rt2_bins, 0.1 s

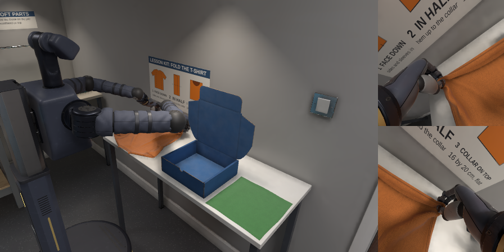R 653 -114 865, 7 0 -100, 100 0 7, 0, tips 18 47 121, 25 58 125, 5 57 125, -12 52 122, -28 55 109. L 652 124 867, 7 0 -100, -100 0 -7, 0, tips 17 -47 121, 16 -61 126, 4 -54 124, -12 -53 122, -28 -54 109. Base. Camera -269 -1077 1549, 64 63 -44, 70 -71 1

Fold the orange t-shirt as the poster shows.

0 130 128 126 128 128 128 255 128 128 128 128 128 128 128 128 128 128 128 128 128 128 128 130 128 126 128 128 128 255 128 128 128 128 128 128 128 128 128 128 128 128 128 128 128 128 128 128
